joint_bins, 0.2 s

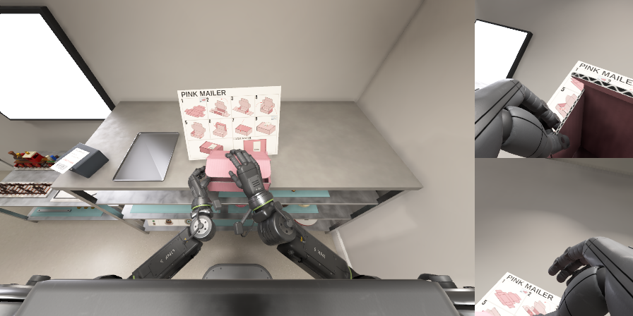R joints -2 26 -49 137 -60 -31 76, 393 20 1083, 76 53 -37, 40 7 91, 48, tips 12 9 105, 18 70 105, 3 70 105, -11 70 102, -23 72 92. L joints -8 24 -43 117 -81 -59 153, 454 110 968, 91 -37 -19, -42 -83 -38, 0, tips 13 -32 105, 16 -47 106, 3 -42 104, -10 -39 101, -23 -40 92. Torso joints 788. Base. Head 0 52. Camera 127 0 1452, 62 0 -79, 0 -100 0

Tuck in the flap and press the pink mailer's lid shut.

152 138 120 136 176 94 97 152 128 128 128 128 128 128 128 128 128 128 128 128 128 128 128 128 128 128 128 128 128 128 0 128 128 128 128 128 128 128 128 128 128 128 128 128 128 128 128 128 128 128 128 128
